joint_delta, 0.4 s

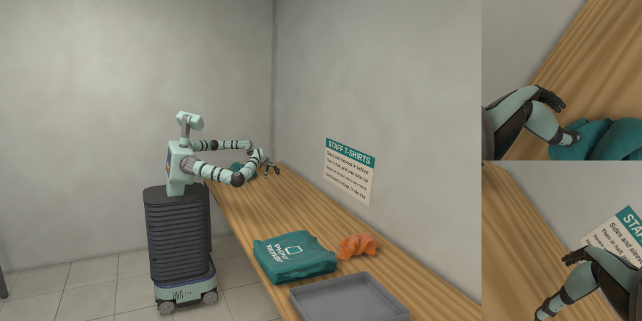R joints 70 61 -40 100 83 -87 64, 618 -221 182, 8 1 -100, 98 19 8, 81, tips 13 -11 103, 18 89 104, 4 89 106. L joints 77 49 -54 67 91 -81 44, 669 231 85, -18 3 -98, -96 20 18, 46, tips 13 -10 105, 18 -68 105, 4 -69 105. Torso joints 194. Base. Camera -184 -2130 960, 28 91 -31, 95 -30 -1

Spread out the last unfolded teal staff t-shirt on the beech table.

Rt500500500i501501500m500500500 L484449487422492512461491t500498500i500502500m500503500 B500500500
